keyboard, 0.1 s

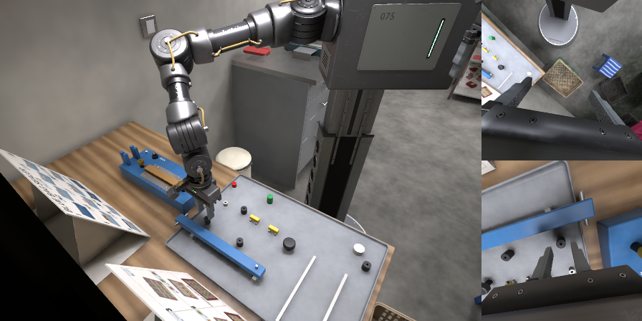R -124 656 553, 1 100 0, -76 1 65, 35. L 536 249 599, 0 100 0, 100 0 -5, 110. Camera 714, -2 64 77, 100 2 0

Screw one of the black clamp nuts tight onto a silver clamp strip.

-
